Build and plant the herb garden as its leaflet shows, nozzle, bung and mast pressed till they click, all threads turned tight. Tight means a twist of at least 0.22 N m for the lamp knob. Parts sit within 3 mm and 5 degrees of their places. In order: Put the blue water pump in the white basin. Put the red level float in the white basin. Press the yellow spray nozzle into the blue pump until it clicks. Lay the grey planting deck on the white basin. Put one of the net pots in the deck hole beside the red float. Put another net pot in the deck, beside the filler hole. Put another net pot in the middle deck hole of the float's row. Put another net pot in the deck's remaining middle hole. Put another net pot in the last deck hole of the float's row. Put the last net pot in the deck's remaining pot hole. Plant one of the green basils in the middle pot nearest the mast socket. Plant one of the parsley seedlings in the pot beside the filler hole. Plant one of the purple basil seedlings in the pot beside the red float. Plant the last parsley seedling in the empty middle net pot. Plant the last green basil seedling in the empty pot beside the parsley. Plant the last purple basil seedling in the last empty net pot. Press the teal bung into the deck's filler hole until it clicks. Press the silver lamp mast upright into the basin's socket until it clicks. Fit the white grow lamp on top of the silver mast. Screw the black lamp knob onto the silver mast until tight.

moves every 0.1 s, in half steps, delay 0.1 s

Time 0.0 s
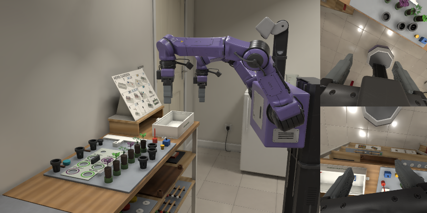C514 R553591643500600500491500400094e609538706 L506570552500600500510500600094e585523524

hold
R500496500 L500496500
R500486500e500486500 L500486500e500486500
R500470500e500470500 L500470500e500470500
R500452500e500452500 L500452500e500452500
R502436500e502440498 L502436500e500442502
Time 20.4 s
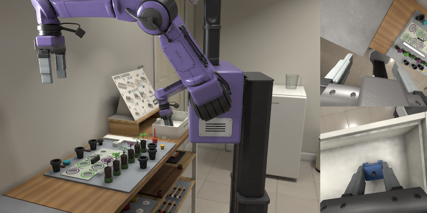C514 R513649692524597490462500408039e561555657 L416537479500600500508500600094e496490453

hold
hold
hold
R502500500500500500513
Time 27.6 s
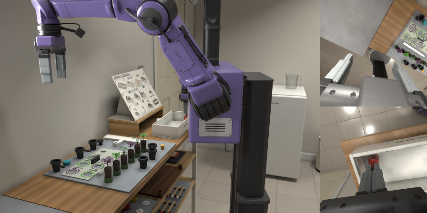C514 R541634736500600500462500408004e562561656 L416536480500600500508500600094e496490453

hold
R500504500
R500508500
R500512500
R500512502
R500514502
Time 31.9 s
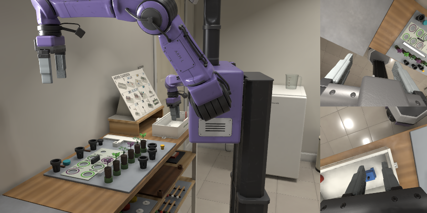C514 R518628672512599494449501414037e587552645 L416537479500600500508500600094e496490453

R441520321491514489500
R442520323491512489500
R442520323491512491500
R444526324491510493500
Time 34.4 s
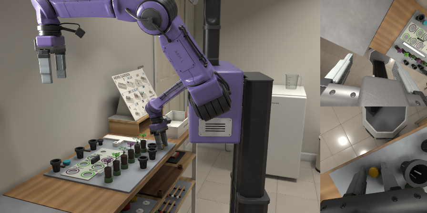C514 R500649619520597484439500421020e555553658 L416536479500600500508500600094e496490453

hold
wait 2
R501478506
R500456518500498500500
R503430552500496500500
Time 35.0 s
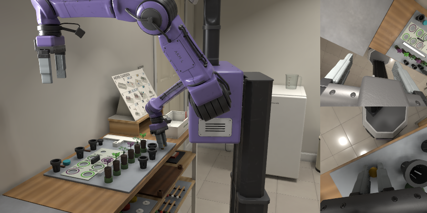C514 R500648619520597484439500421019e555553658 L416537479500600500508500600094e496490453

R506420590500494500500
R512426627500490500500
R516438651500486500500
R521450665500484498500
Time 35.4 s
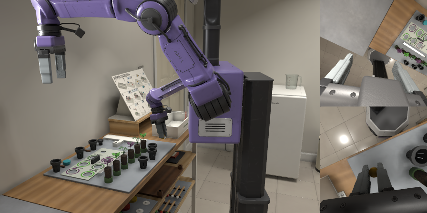C514 R502636635520597485442499418019e567551655 L416536479500600500508500600094e496490453

R524456671500482498500
R528458672500480498500
R532460672502478500500
R536462671502478500500
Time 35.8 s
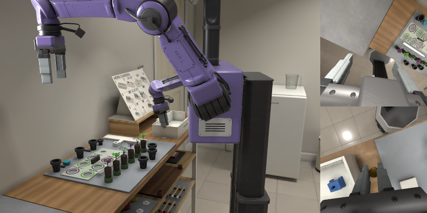C514 R505630661522597486450499413019e572551653 L416537479500600500508500600094e496490453

R540472669502478500500
R539502657502482500500
R537538639502486500500
R527564598502490500500e467520511
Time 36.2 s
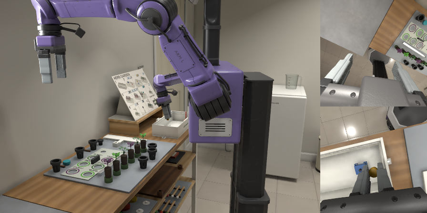C514 R511628684523597488459499409019e570552654 L416536479500600500508500600094e496490453

R517572559
R508556525
hold
hold
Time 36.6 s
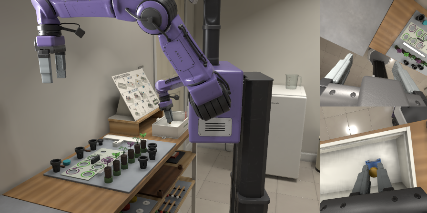C514 R513637692524597490461500408019e566554655 L416536480500600500508500600094e496490453

hold
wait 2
R498502500
R498506500
R498510498
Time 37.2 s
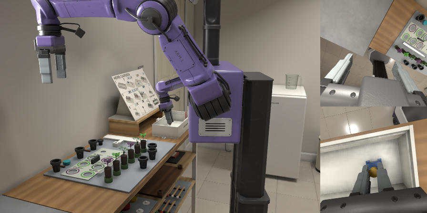C514 R513638692524597490462500408019e566554655 L416536480500600500508500600094e496490453

R498514498
R500516500
R500516500
R500516500
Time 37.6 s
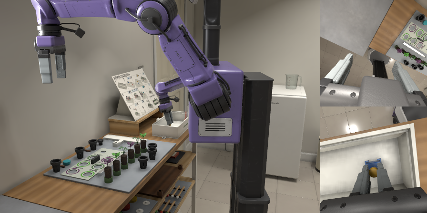C514 R513640692524597490462500408019e565554656 L416536479500600500508500600094e496489453

R500518500
R500524500
R500528500
R498504504500500500500
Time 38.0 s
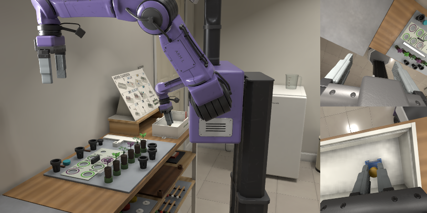C514 R513641692524597491461501408019e564554656 L417537479500600500508500600094e496489453

R498494500
R498490500500500500500
hold
hold
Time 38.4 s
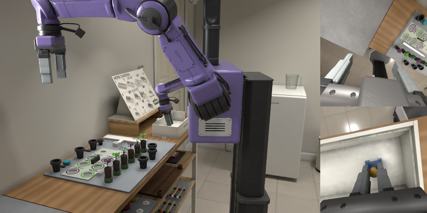C514 R513641692524597491462501408019e565554656 L416536480500600500508500600094e496490453

hold
R500498500
hold
R502498498
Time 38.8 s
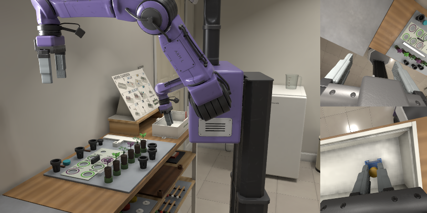C514 R513641692524597490462500408019e565554656 L416536479500600500508500600094e496490453

R502496498
hold
R502498498498498500500
R502502498
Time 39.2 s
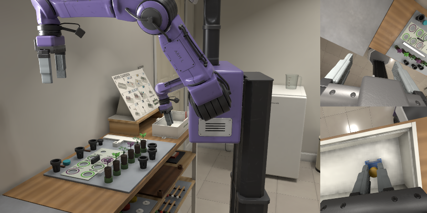C514 R513640692524597491462500408019e565554656 L416536479500600500508500600094e496490453

R502506500
R500510500
R500510500
R500512498
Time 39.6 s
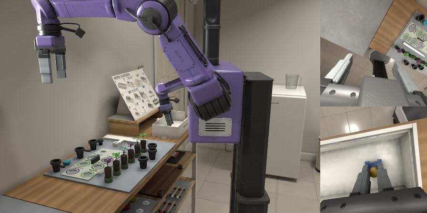C514 R513641692524597490462500407019e565554656 L416536480500600500508500600094e496490453

R500514498
R500518498
R500520498
R500522498
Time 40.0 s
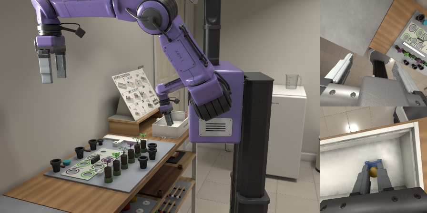C514 R513642692524597490462500407019e564554656 L416536479500600500508500600094e496489453

R500522498
R500522498
R500526498
R498502502
